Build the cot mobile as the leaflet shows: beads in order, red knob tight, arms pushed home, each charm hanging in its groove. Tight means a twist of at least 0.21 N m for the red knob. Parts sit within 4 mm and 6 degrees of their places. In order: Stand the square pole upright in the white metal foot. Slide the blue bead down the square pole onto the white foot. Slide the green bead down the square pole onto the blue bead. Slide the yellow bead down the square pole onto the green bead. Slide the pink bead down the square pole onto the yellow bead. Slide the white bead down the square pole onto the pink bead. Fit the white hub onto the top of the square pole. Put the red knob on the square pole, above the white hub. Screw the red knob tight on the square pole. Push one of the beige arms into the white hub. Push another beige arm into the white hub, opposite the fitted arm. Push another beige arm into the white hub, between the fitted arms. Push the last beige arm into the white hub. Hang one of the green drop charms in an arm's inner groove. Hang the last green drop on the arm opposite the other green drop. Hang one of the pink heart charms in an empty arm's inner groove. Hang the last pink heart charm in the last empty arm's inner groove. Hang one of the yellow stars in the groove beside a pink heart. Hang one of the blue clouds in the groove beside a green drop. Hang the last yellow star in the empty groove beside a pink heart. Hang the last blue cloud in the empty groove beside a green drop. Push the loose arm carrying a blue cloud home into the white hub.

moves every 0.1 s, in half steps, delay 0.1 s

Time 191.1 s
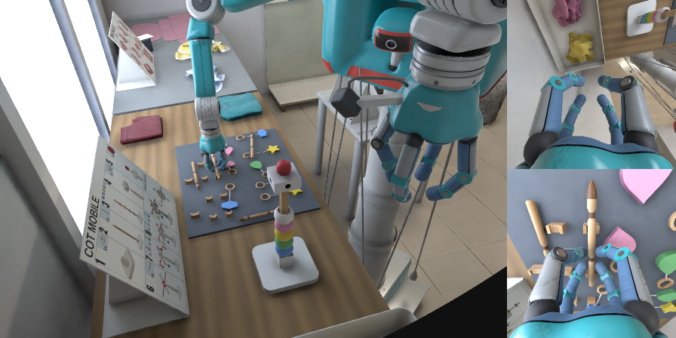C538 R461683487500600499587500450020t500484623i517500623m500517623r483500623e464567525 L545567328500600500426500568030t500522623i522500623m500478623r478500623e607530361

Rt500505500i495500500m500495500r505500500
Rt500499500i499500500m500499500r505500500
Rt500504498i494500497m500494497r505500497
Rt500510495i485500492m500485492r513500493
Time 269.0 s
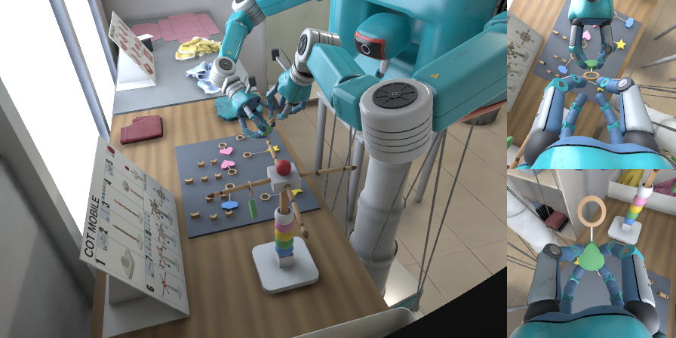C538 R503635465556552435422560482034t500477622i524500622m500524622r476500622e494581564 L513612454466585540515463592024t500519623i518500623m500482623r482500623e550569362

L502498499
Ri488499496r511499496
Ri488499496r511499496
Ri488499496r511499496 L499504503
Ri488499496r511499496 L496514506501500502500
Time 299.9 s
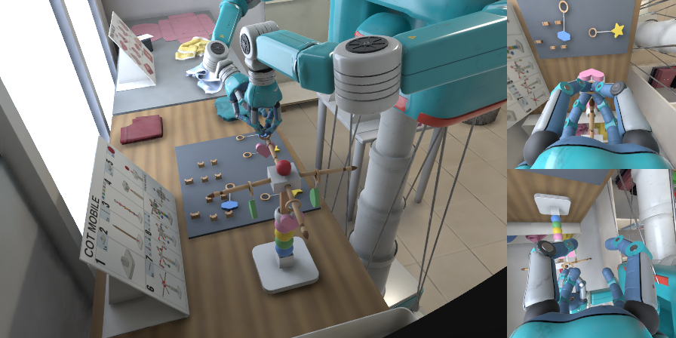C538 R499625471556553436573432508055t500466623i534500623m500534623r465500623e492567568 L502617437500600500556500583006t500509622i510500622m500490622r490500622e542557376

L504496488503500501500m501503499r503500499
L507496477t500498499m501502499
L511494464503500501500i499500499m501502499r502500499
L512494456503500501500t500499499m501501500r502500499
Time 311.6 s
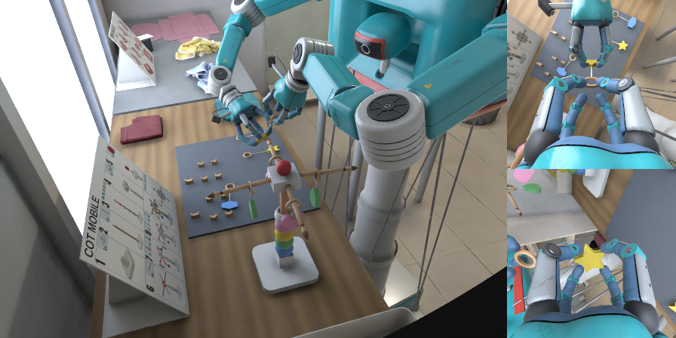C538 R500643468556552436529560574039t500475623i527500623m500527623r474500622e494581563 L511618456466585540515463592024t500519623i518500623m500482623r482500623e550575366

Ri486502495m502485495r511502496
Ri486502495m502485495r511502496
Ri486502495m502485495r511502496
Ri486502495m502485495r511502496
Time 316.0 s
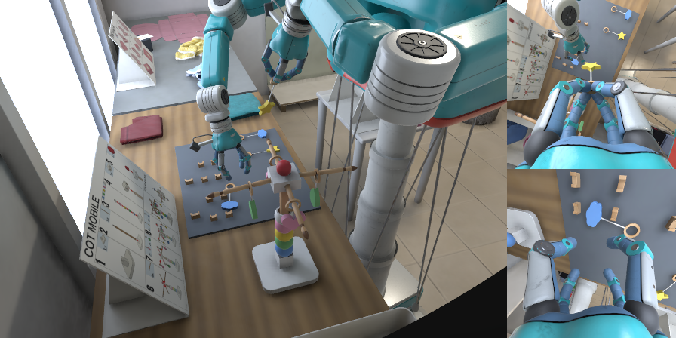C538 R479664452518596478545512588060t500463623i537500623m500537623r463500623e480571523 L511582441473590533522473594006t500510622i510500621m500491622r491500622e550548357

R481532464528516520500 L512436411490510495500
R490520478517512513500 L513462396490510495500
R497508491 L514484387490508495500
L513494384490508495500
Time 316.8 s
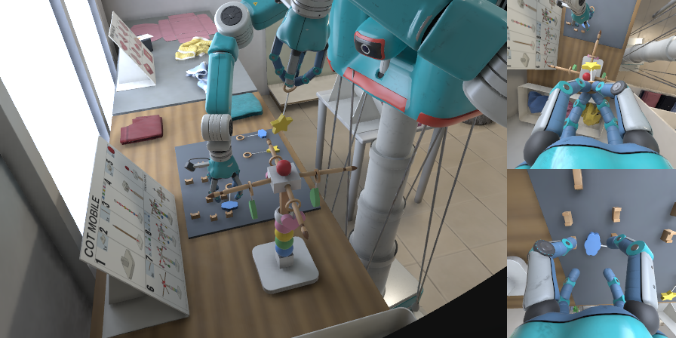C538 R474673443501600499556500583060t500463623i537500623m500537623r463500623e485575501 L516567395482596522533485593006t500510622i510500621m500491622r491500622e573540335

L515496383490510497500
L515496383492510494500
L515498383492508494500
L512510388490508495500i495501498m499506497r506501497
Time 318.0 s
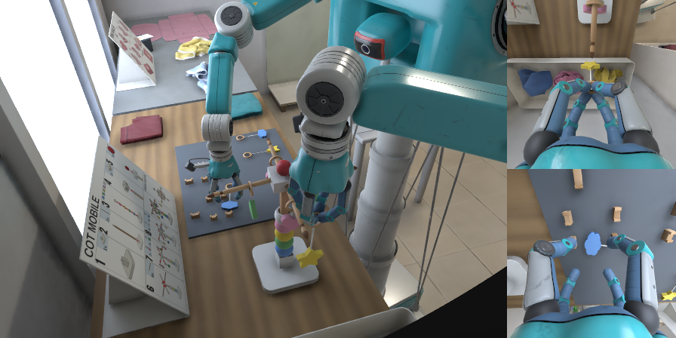C538 R474673444501600499556500583060t500463623i537500623m500537623r463500623e485575501 L521601347497600504552498585006t500510622i510500621m500491621r491500622e592554325

L502560506495504498500i495501498m499505498r506501497
L501536504i495501498m499505498r506501497
L503514501i495501497m499505498r506501497
L503502501500500500500i495501497m499505497r506501497
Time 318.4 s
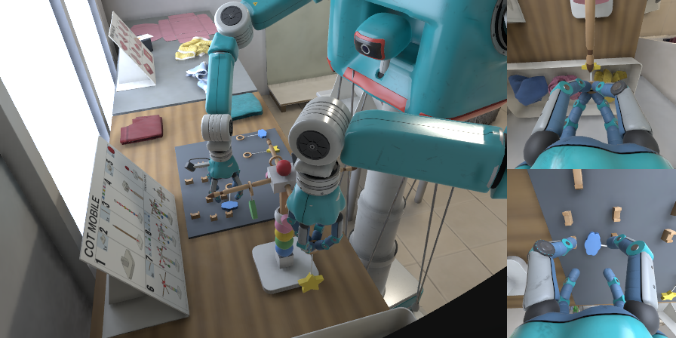C538 R474673444501600499556500583060t500463623i537500623m500537623r463500623e485575501 L521616348499600500555500584006t500510622i510500622m500490621r491500622e591561327

Li495501497m499505497r506501497
Li495501498m499505497r507501497
R503502501t500501500i499500500m500499500r501500500 L499494504i495502498m499505498r507502497
R503518501t500505499i493500499m500493499r506500499 L498494511500502500500i495502498m499505498r506502497
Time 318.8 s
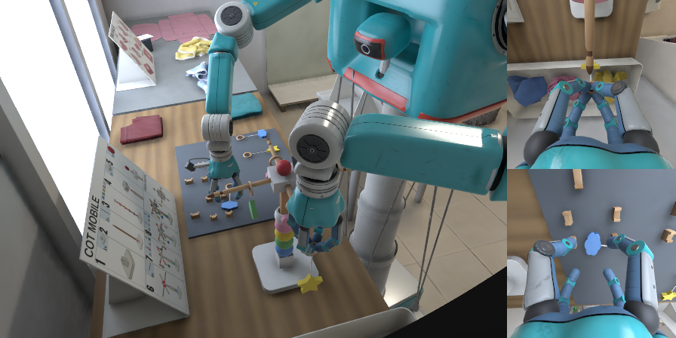C538 R474673444501600499556500583060t500463623i537500623m500537623r463500623e485575501 L521617348500600500555500584006t500510622i510500621m500491621r491500622e591561327

R503534501t500503500i496500500m500497500r503500500 L495492523i495502497m499505498r506502497
R501546504t500504499i494500499m500494499r505500499 L494492532498502501500i495502497m499505497r506502497
R501548502501500502500t500500501i501500500m500501500r500500501 L493494536i495502497m499505497r506502497
R503538501i501500500m500501500 L494496538i495502498m499505497r506502497
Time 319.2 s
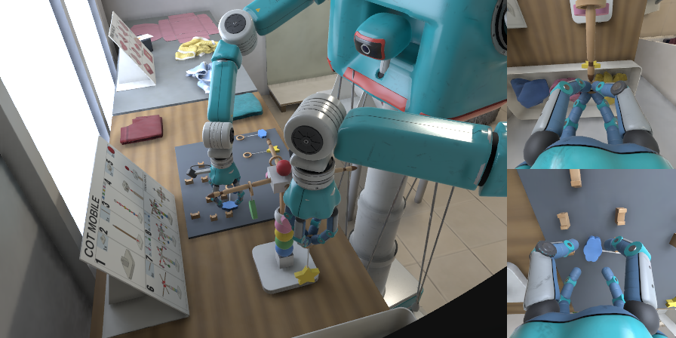C538 R474680444501600499556500583052t500467623i532500623m500533623r467500623e488581499 L520616353499600500556501583006t500510622i510500622m500491622r491500622e588561328

R503524501t500499500 L493494536i495502498m499505498r506502497
R501510502 L495494527i495502498m499505498r506502497
L498498520i495502497m499505498r506502497
Li495502497m499505497r506502497
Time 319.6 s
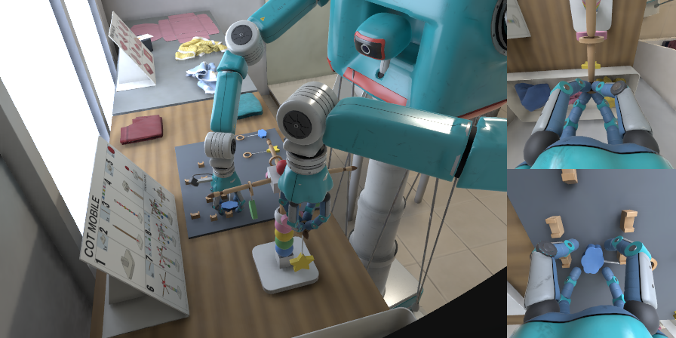C538 R475686444501600500556500583053t500467623i533500623m500533623r467500623e492586497 L518615360499600500556501583006t500510622i510500622m500490622r491500622e584562329

Li495502497m499505497r506502497
Li495502498m499505497r506502497
Li495502498m499505498r506502497
Rt500505500i494500500m500494500r506500500 Lt500497499i497501499m499503499r504501498
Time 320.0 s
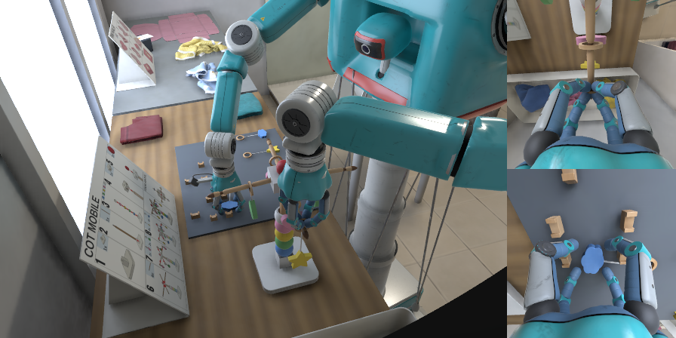C538 R474686444501600499556500583053t500467623i533500623m500533623r467500623e492586497 L518616361499600500556501583006t500510622i510500621m500491621r491500622e584563330

Rt500511500i488500500m500488500r512500500 Lt500499500i499500500m500501500r501500500
Rt500511500m500488500 Lt500501500i501500500m500499500r499500500
Rt500511500i489500500m500489500r512500500 Lt500502500i502500500m500498500r498500500
R501500502t500501499i496500498m500496498r505500498 Lt500504499i503500499m500497499r497500499
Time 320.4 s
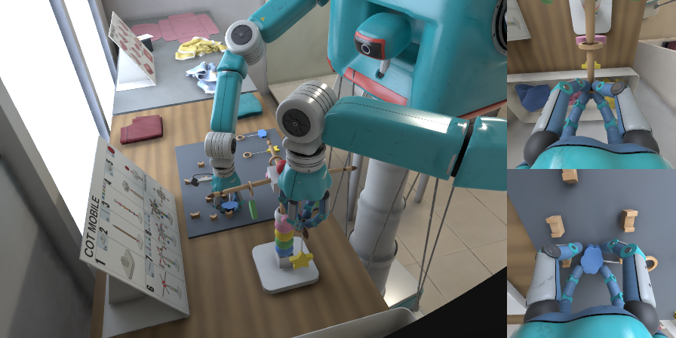C538 R475686444501600499556500583036t500475623i525500623m500525623r474500623e492586497 L518616361499600500556501583008t500511623i511500622m500490622r490500623e584563330

Rt500504498i492500496m500491496r509500496 Lt500506500i506500500m500494500r493500500
Rt500507496i488500494m500487494r513500494 Lt500506500i507500500m500493500r493500500
Ri489500495m500489495 Li505500501m500495501r494500501
Rr512500495 Lm500497501
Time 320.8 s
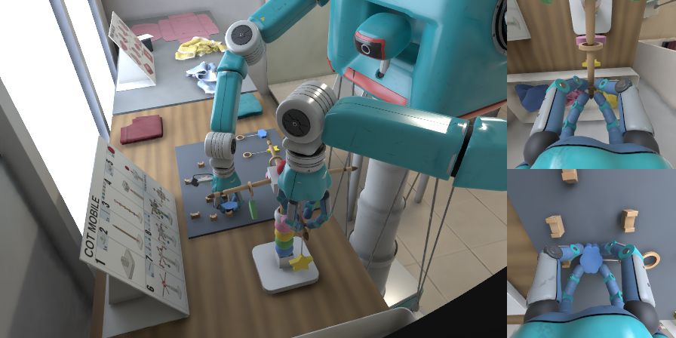C538 R475686444501600499556500583034t500476623i523500623m500523623r475500623e492586497 L518616361499600500556501583018t500516622i516500622m500485622r485500622e584563330

Li501500501
Lt500501501m500499501
Rt500506497
hold
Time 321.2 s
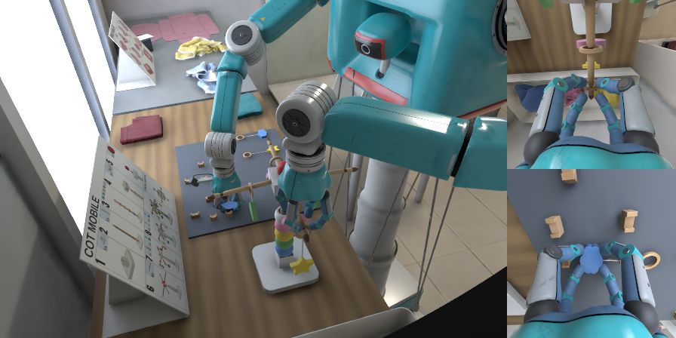C538 R475686444501600499556500583033t500477622i523500622m500523622r475500622e492586497 L518616361499600500556501583023t500518623i518500623m500482623r482500623e584563330

hold
hold
hold
hold
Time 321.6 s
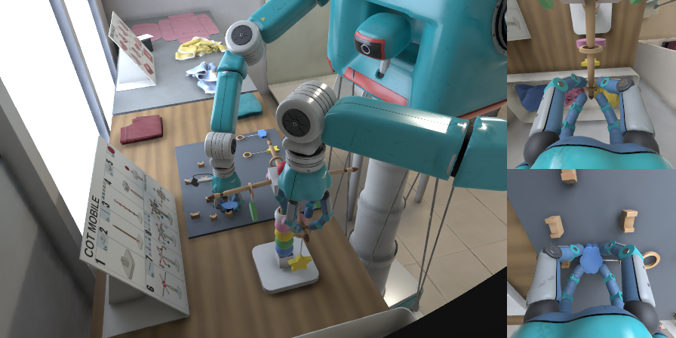C538 R475686444501600500556500583033t500477622i523500622m500523622r475500622e492586497 L518616361499600500556501583024t500519623i518500623m500481623r482500623e584562330

hold
hold
hold
hold
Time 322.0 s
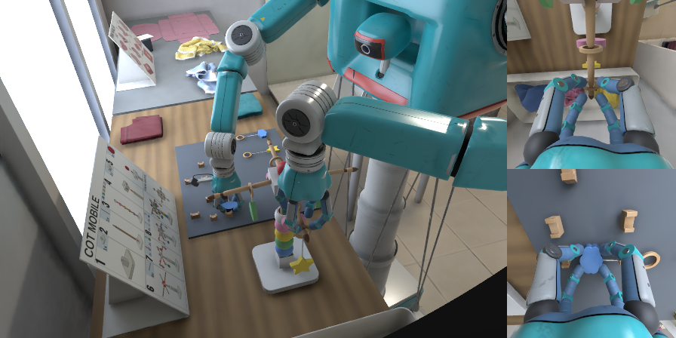C538 R475686444501600500556500583033t500477622i523500622m500523622r475500622e492586497 L518616361499600500556501583024t500519623i518500623m500481623r482500623e584563330

hold
hold
R500478500 L501478502
R500458500 L501458504
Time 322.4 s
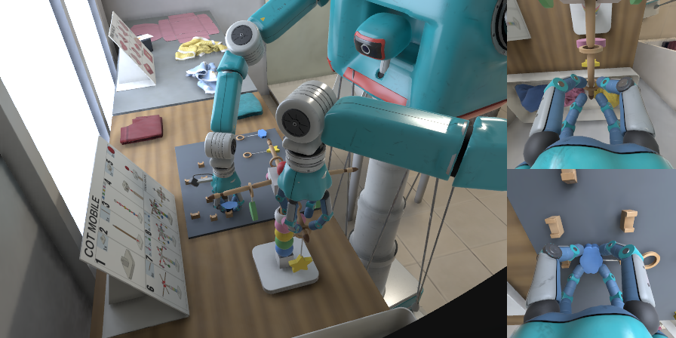C538 R475686444501600500556500583033t500477622i523500622m500523622r475500622e492586497 L518616361499600500556501583024t500519623i518500623m500481623r482500623e584563330

R503442503499504498500 L501448521503498501500
R506438506498510494500 L500448542506494504500
R508450510495522491500 L500460568511490507500
R512470515494534487500 L496478588513486508500
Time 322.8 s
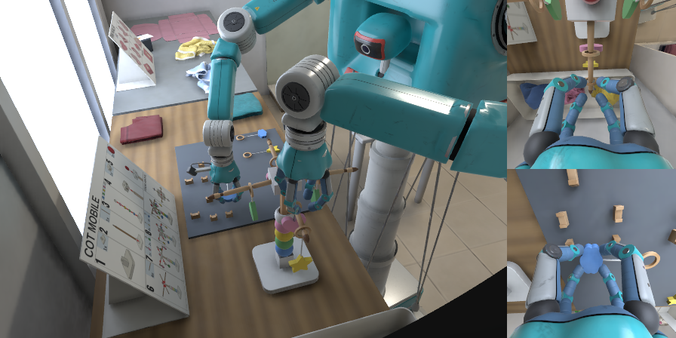C538 R475676444502600499559500581033t500477622i523500622m500523622r475500622e486577501 L518606365498600502554500584024t500519623i518500623m500481623r482500623e582559330

R515478520492546482500e484486539 L496488605514484510500
R519480523490554478500 L497488613515482512500
R520478527490558476500 L496490618517482511500
R520478529492560475500 L496494618518482511500
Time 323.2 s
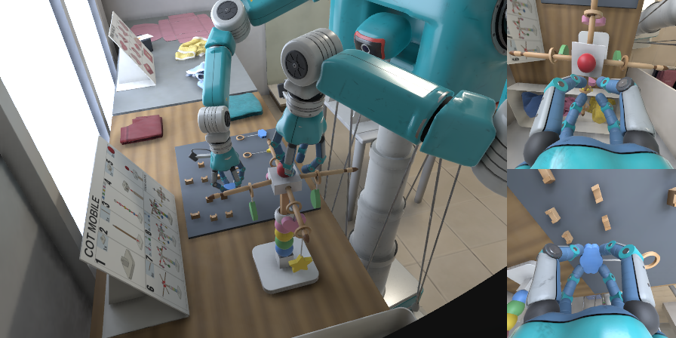C538 R478670448513599490582495557033t500477622i523500622m500523622r475500622e482573510 L517603387490599512544494590024t500519623i518500623m500481623r482500623e576561334

R520476527493562473500 L496496618518482511500
R522476526494560470500 L497498615520482510500
R522478528497558467500 L497504615520482508500
R520478527499558466500 L498512617520482508500
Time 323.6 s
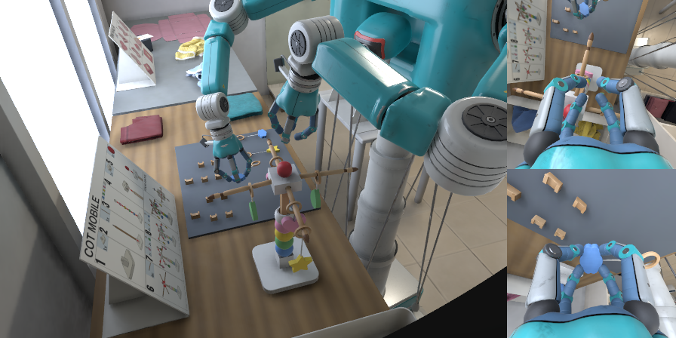C538 R482666453525594476596478516033t500477622i523500622m500523622r475500622e480573524 L515602413480595523532484593024t500519623i518500623m500481623r482500623e566567342

R520478527500556464500 L495522616520482508500
R520478527502554461500 L495530609520484508500
R522478528503552459500 L497530596518486509500e480556560
R522478526505550458500 L498526581515488507500
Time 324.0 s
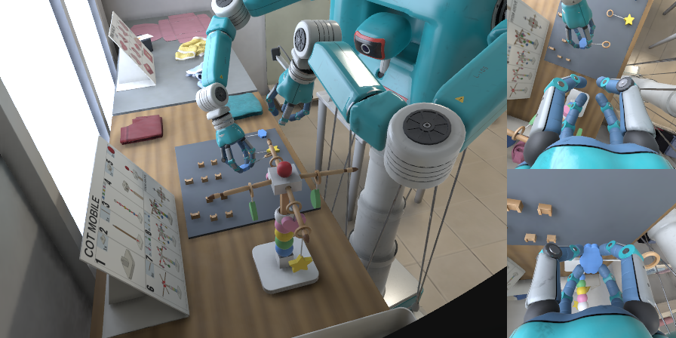C538 R487661459537585463584452475033t500477622i523500622m500523622r475500622e481573537 L514607439471590534521471593024t500519623i518500623m500481623r482500623e557576356

R522478526508550457500 L500520561512490504500
R522478526510548454500 L501512540507494502500
R520478527509544452500 L502504518504498501500
R522478526511542452500
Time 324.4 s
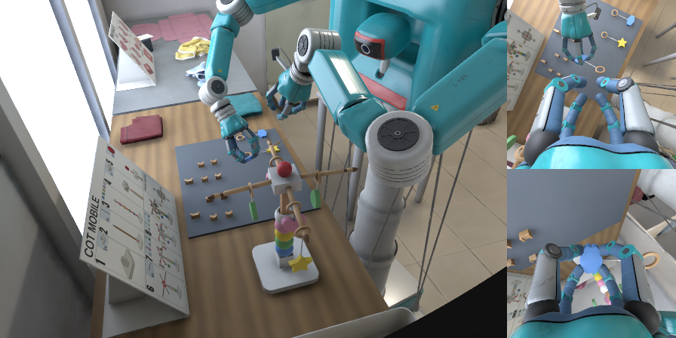C538 R491656465547573451549432445033t500477622i523500622m500523622r475500622e484574547 L513612453466585539515464592024t500519623i518500623m500481623r482500623e555584366

R520476523512538454500 L502498499
R522474520510536456500
R525464512510532461500
R528452503507526466500
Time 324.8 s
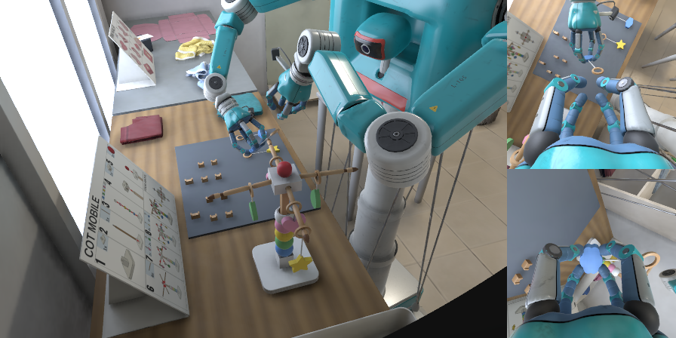C538 R496651469554560441504428431033t500477622i523500622m500523622r475500622e487575555 L513612453466585540515463592024t500519623i518500623m500481623r482500623e555584366

R523454494506516479500
R518464490501508491500
R510480492
hold
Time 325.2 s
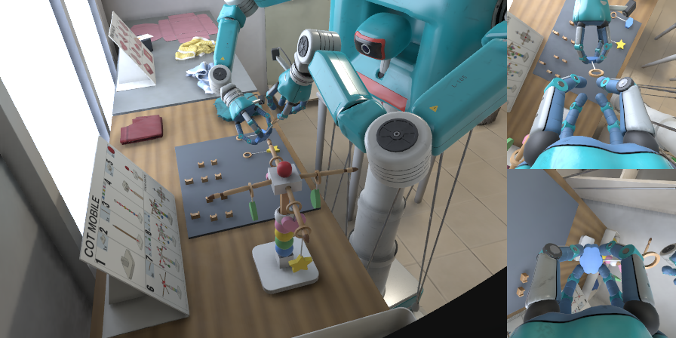C538 R501642469555553436482432429033t500477622i523500622m500523622r475500622e488571560 L513612453466585540515463592024t500519623i518500623m500481623r482500623e555584366

R501498502500498500500
hold
hold
R502496499 L502510512498496505500
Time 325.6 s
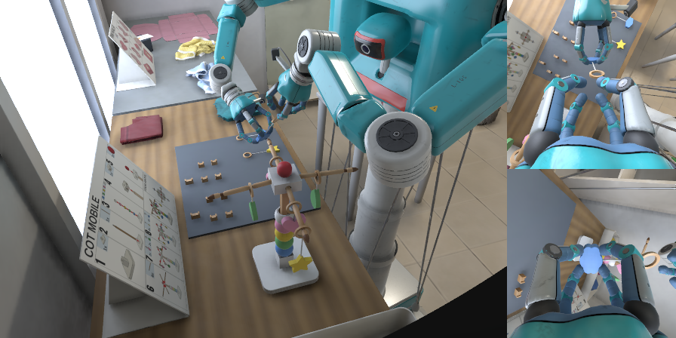C538 R501641468556552436482432429033t500477622i523500622m500523622r475500622e488571559 L513612453466585540515463592024t500519623i518500623m500481623r482500623e555584366

L501522523494492508500
L501526527493490511500
L500528525492492509500
L498526518496496506500
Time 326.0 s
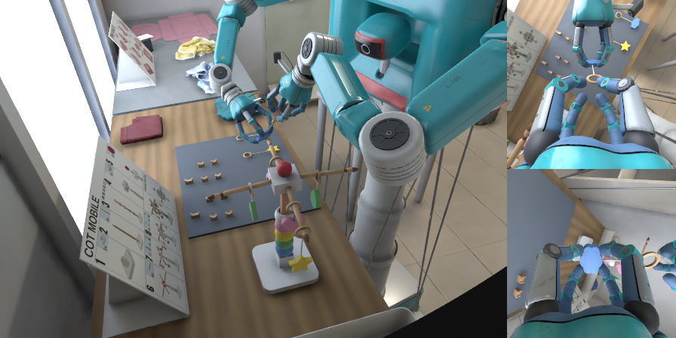C538 R501641468556552436482432429033t500477622i523500622m500523622r475500622e488570559 L513616457459584536513467593024t500519623i518500623m500481623r482500623e554587370

Ri490499496m499489496r511499496 L493518511499498503500
L496508506
hold
hold
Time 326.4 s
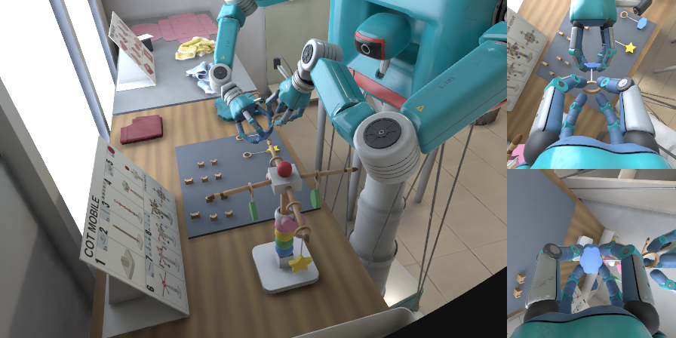C538 R501641468556552436482432429033t500477622i523500622m500523622r475500622e488570559 L512621460457584533511469594024t500519623i518500623m500481623r482500623e554589373

hold
Lt500494500i495500500m500505500r505500500
hold
Ri490499496m499489496r511499496 Lt500494500i495500500m500505500r505500500
Ri490499496m499489496r511499496
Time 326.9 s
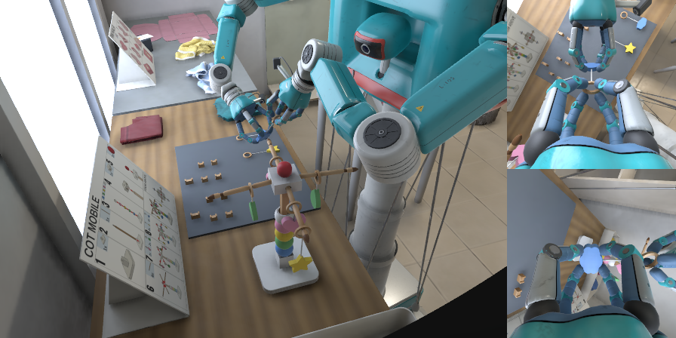C538 R501641468556552436482432429033t500477622i523500622m500523622r475500622e488570559 L512621460457584533511469594016t500514624i515500623m500485623r485500623e554589373

Ri490499496m499489496r511499496 Lt500495498i494500498m500506498r506500498
Ri490499496m499489496r511499496 Lt500498500i497500500m500503500r503500500
Ri490499496m499489496r511499496 Lt500497498i496500498m500504498r504500498
Ri490499496m499489496r511499496 Lt500495497i493500496m500507496r507500496
Ri490499496m499489496r511499496 Li495500497r506500497
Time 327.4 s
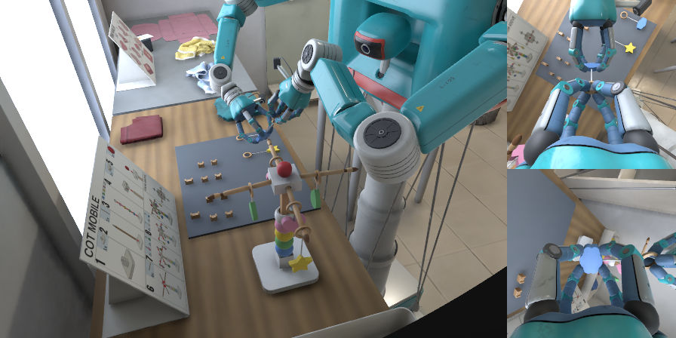C538 R501641468556552436482432429033t500477622i523500622m500523622r475500622e488570559 L512621460457584533511469594007t500510622i510500622m500490622r490500622e554589373

Ri490499496m499489495r511499496 Lm500506497
Ri490499496m499489495r511499496 Li495500498r506500498
Rt500503499i495499498m499494498r506499498 Lt500496498r506500497
Rt500501500i499500500m500500501r501500500
Rt500498500i501500500m500501500r498500500
Rt500497500i503500500m500503500r497500500
Rt500496500i504500500m500503500r496500500
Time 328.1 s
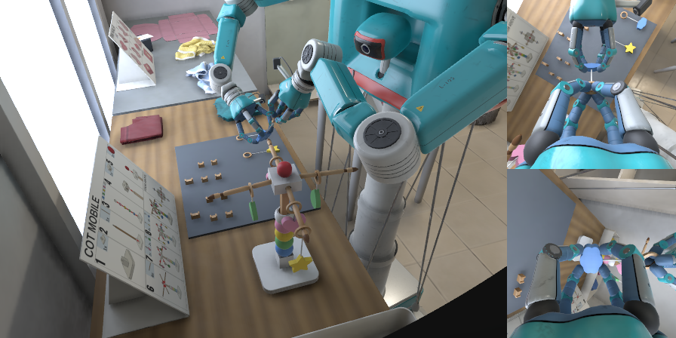C538 R501641468556552436482432429036t500475622i525500623m500525623r474500623e488570559 L512621460457584533511469594006t500510622i510500622m500490622r490500622e554589373

Rt500492500i509500500m500509500r492500500
Rt500491500i510500500m500510500r491500500
hold
Rt500495500m500505500
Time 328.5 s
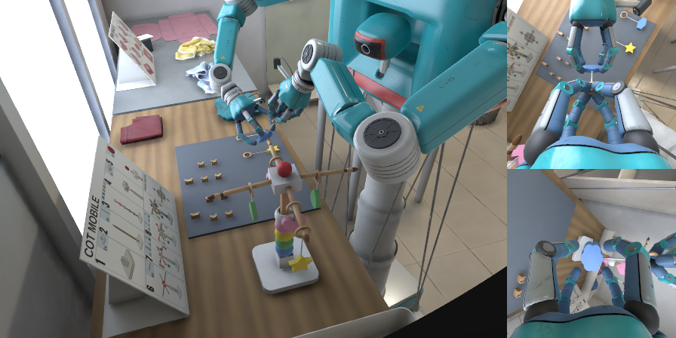C538 R501641468556552436482432429053t500467622i533500623m500533623r466500623e488570559 L512621460457584533511469594006t500510622i510500622m500490622r490500622e554589373

hold
Rt500499500i501500500
Rt500500501
R496492508
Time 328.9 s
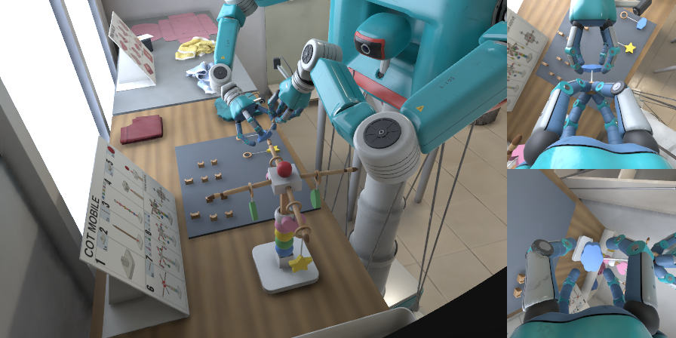C538 R501641468556552436482432429059t500464622i536500623m500536623r464500623e488570559 L512621460457584533511469594006t500510622i510500622m500490622r490500622e554589373

R486482520
R478480535502498506500 L494496496
R480488551504490518500 L482494485500498500500
R490506558506482530500 L464490470501498497500i494501497
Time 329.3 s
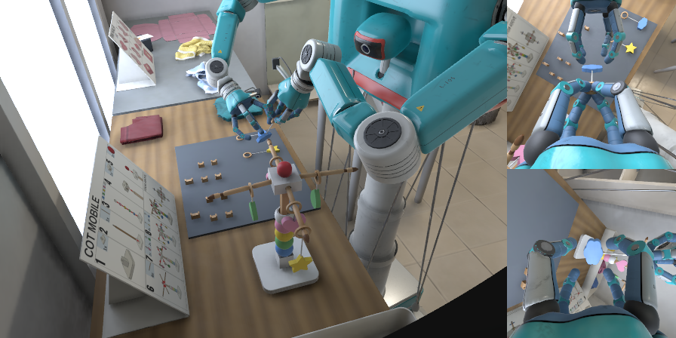C538 R497639474555555437486432428059t500464623i536500623m500536623r464500623e488567562 L511621459457584533511469594006t500510622i510500622m500490622r490500622e554588373

R509528556509476539500 L449488456501496496500
R519544557512472549500 L433486447501494496500
R525554559516466552500 L422484438500490494500
R526552557517464549500 L422484438500488494500
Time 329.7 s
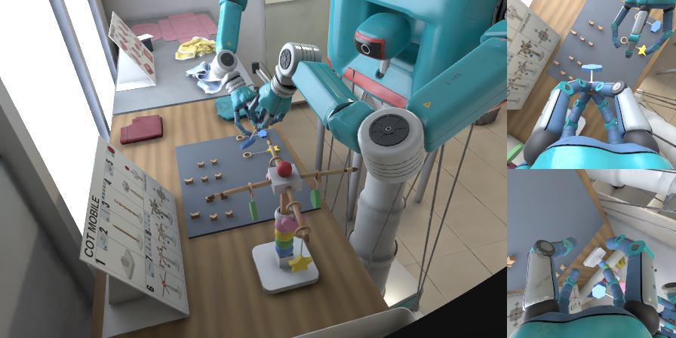C538 R499647487544576452521439424059t500464623i536500623m500536623r463500623e489560567 L498618449458585532507468595006t500510622i510500622m500490622r490500622e553584369

R522546552515466544500 L429488442502488493500
R521542548516468539500e484482472 L436492448501486491500
R523544549519466536500e487498475 L436494448501482489500e487484513
R524546551521462535500e503534497 L431496446500480487500
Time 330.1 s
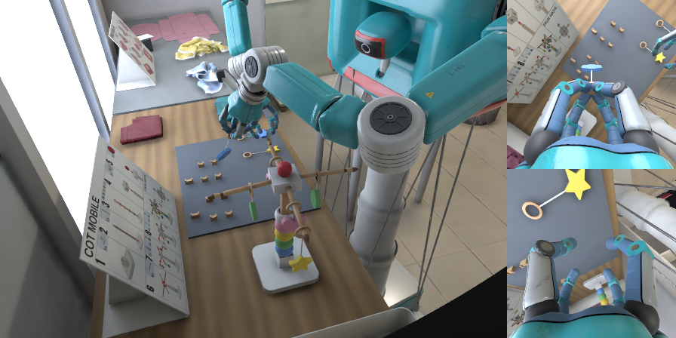C538 R504658499527592472557461428059t500464623i536500623m500536623r463500623e487555563 L482616436461588528494467594006t500510622i509500622m500490622r490500622e551578367

R523548554523460536500e513552513 L432498437499476485500
R519546550522462535500 L436494425499470484500
R516538541520468529500 L444496409498464482500
R512526530516476522500 L451496400497458480500
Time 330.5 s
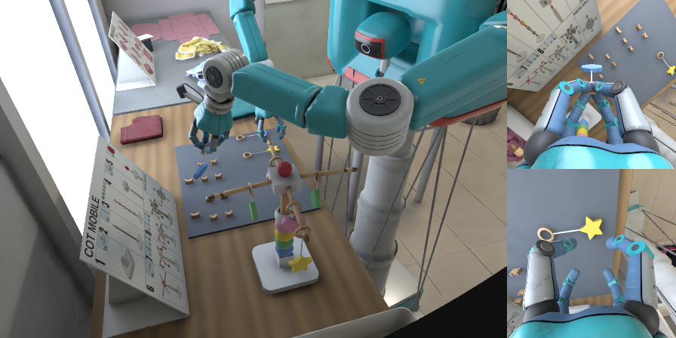C538 R508669510508599493582489444059t500464623i536500623m500536623r463500623e488563563 L467617420467592520471470591006t500509622i509500622m500490622r490500622e547573372

R508514518509486514500 L469496398495454479500
R505506509504494505500 L499496399493448479500
L520496404494448481500
L528496414492454484500
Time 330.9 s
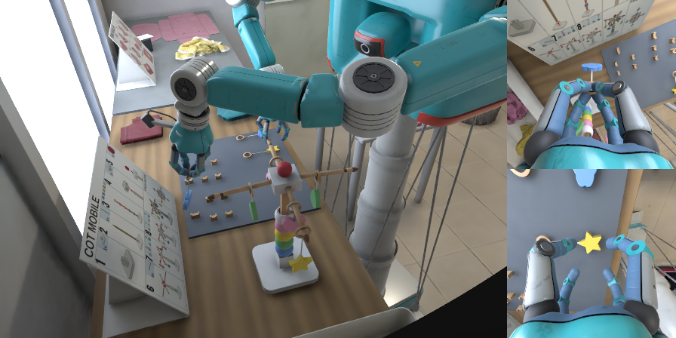C538 R509673514500600499587499451059t500464623i536500623m500536623r463500623e489569563 L463617398478597507437480575006t500509622i509500622m500490622r490500622e544566375

L523496433493462486500
L517496456494472489500
L512496475496484495500
L507498489497494499500
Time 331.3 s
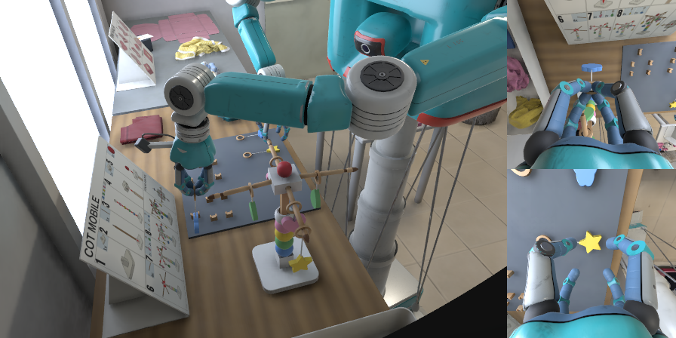C538 R509673514500600499587499451059t500464623i536500623m500536623r463500623e489568563 L467616385487599499418490556006t500509622i509500622m500490622r490500622e545564371

hold
Lt500496499i494501497r505501497
hold
L503496501i494501497r505501498
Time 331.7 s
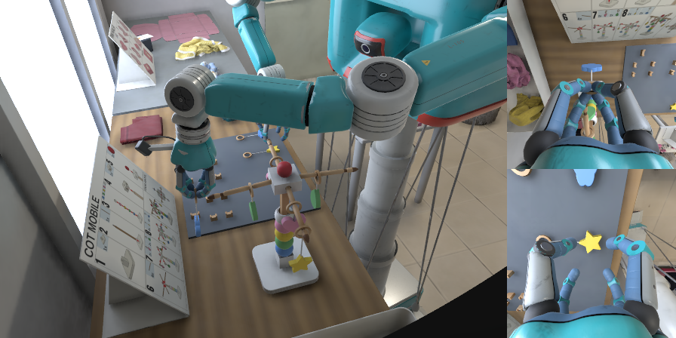C538 R509672513500600499587499451059t500464623i536500623m500536623r463500623e489568563 L467617384487599498417491555006t500509622i509500622m500490622r490500622e545564370

Lt500497498i495501497m500504498r505501498
R501514502 L511496496498498501500i496501497m500503499r504501498
R501532502 L520494491499494503500t500498499i497501498m500502499r503501498
R503544501e501532485 L528494490500494500500i497501498r503501498
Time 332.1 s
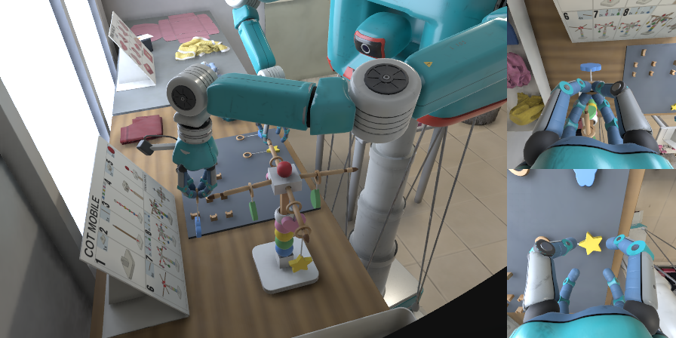C538 R509675514500600499587499451059t500464623i536500623m500536623r463500623e489569562 L469616383487599497417491554006t500509622i509500621m500490622r490500622e546564369

R503548501e502534480 L533494493502496495500t500497498i495501498m500504498r505501497
R501542502 L537494502504496488500t500496498i495501498r505501498
R501530502 L539494510505498484500i495501498r505501498e502508495
R502516499 L535496509504500486500i494501497m500505497r506501497
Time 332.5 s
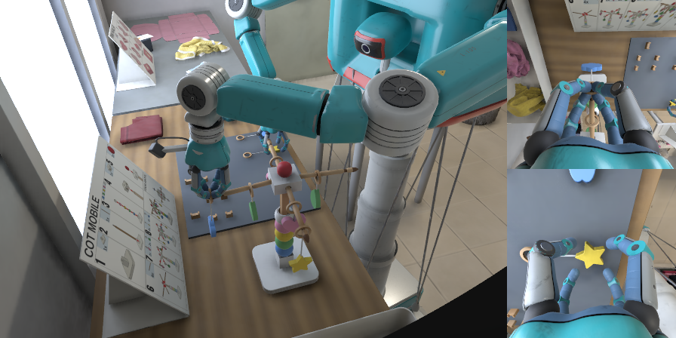C538 R509685514500600499587499451059t500464623i536500623m500536623r463500623e490576559 L476616382492600498414494551006t500509622i509500622m500490622r490500622e549565362

L526498508i495501497m500505498r506501497
L514498504i495501497r506501497
Li495501498r505501498
R501498502
